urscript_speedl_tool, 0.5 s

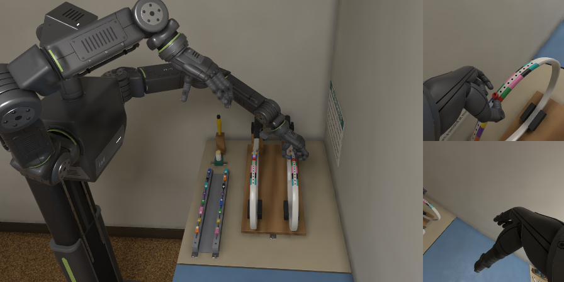R -41 375 720, 0 100 0, 98 0 -22, 81, tips 13 -10 103, 18 89 104, 3 90 105, -11 90 102, -24 88 86. L 231 822 1065, 3 100 -4, -92 5 39, 16, tips 14 -20 91, 14 -59 92, 5 -37 62, -9 -34 54, -18 -33 49. Base. Camera 1097, -4 56 83, 100 8 0

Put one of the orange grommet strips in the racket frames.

speedl(in_tool([0.000, 0.001, 0.000, 0.00, 0.00, 0.00]), a=5) # right
rq_move(0) # right
set_thumb([0.000, 0.000, 0.000]) # right
set_index([0.000, 0.000, 0.000]) # right
set_middle([0.000, 0.000, 0.000]) # right
set_ring([0.000, 0.000, 0.000]) # right
set_little([0.000, 0.000, 0.000]) # right
speedl(in_tool([0.046, 0.088, -0.089, -0.08, 0.01, 0.34]), a=5) # left
rq_move(205) # left
set_thumb([0.000, 0.000, 0.000]) # left
set_index([0.000, 0.000, 0.000]) # left
set_middle([0.000, 0.000, 0.000]) # left
set_ring([0.000, 0.000, 0.000]) # left
set_little([0.002, 0.000, 0.002]) # left
set_base([0.000, 0.000, 0.000])
